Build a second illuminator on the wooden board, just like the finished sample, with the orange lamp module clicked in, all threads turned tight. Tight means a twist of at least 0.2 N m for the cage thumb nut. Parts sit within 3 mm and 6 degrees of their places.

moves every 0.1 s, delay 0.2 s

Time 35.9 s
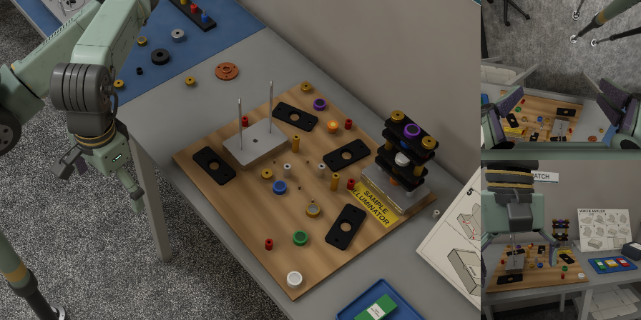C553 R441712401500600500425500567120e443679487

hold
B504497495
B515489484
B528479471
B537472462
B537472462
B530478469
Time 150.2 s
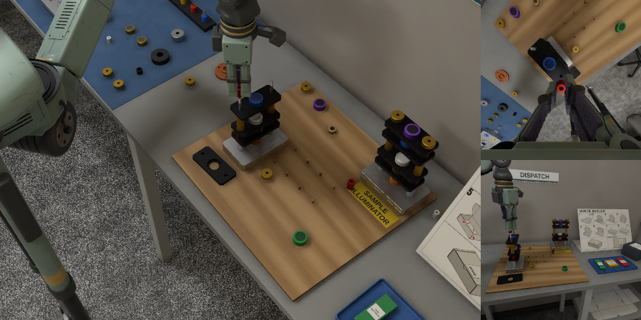C553 R495715463500600501493501400013e429681518

R500505500
R500508500
R500510500
R500512500e501510504
R500515500
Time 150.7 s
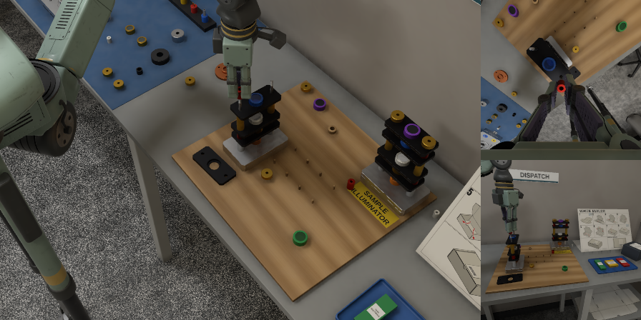C553 R496717463500600500493500400013e429682519

R500518500
R500519500
R500513500
R500507500499500499514
hold
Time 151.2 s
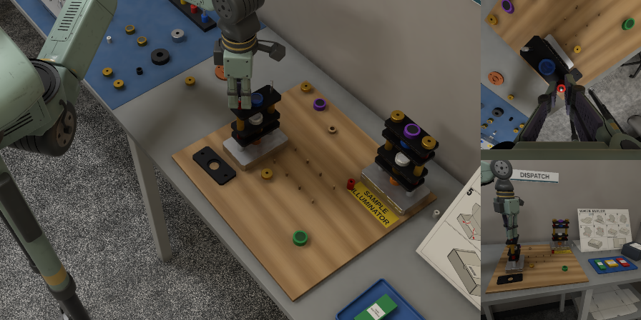C553 R496724463500600500493500400013e429686520

R500500500500500500500
R500500500
hold
hold
hold
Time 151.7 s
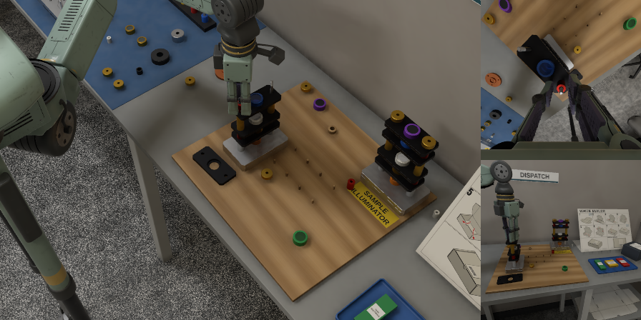C553 R496726463500600500493500400027e429687521

R500491500
R500482500
R502478499
R507481497500499499500
R519493492500496498500
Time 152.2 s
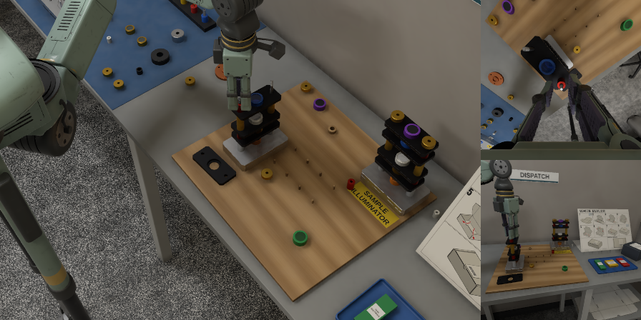C553 R496722463500600500493500400027e429686520

R530507488500494497503
R540520483500492496503
R544527482500490495500
R545531481500488494500
R545534482501486493500
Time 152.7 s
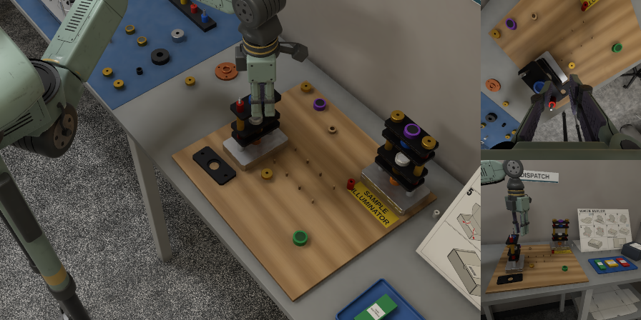C553 R509723458505600500503500400030e437683516

R545536481501485492500e531511484
R545536482502485491500e531513483
R543535482502486492500
R543536482502487493500
R543537482501488493500
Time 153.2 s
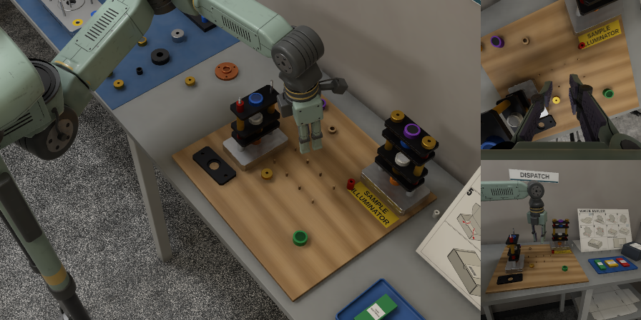C553 R532741449516599505527501404030e454687507

R540535484501490494500
R531528487501493496500
R521519491501496497500
R511510495
hold
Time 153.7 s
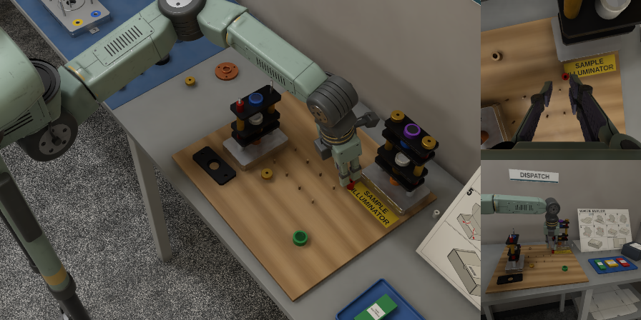C553 R550756441522597510542500409030e469694495

hold
hold
hold
R500507500
R500514500
R501518500
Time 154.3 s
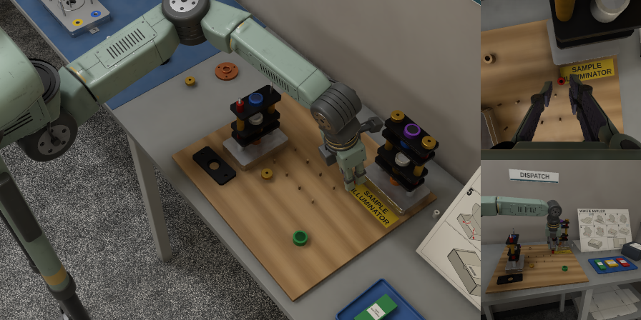C553 R553758440523597511544500410030e471696493

R501517500501500500470
R500511500
R500505499
R500501500
hold
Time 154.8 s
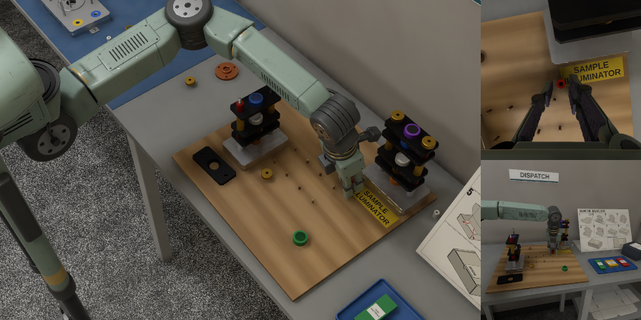C553 R553766440523597512544501410026e472699493

hold
hold
hold
R500491500500499500500
R499479501
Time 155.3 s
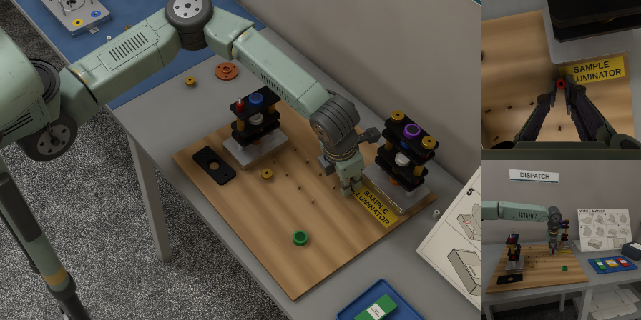C553 R553766440523597512544500410015e472699493

R496462504500497500500
R491452507500495500500
R486446512500494500500
R480448516500493501500
R475451520500492501500e478478513
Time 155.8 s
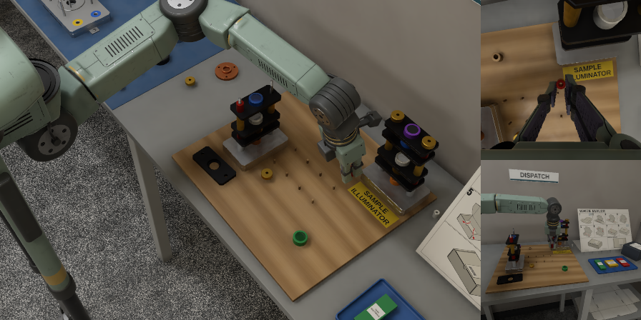C553 R551752442523596513547500412014e469692494

R471456523500491501500e478490518
R467461527500490501500e475493521
R464465530500490501500e470488521
R461469531500491500500e464486522
R459474532500492501500
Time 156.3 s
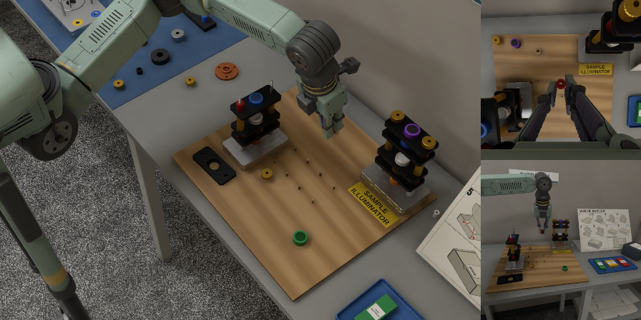C553 R538728452521597515560500420014e458683502

R457481535500492501500
R458488534500493501500
R465495528
R476500519500497501500
R488502509
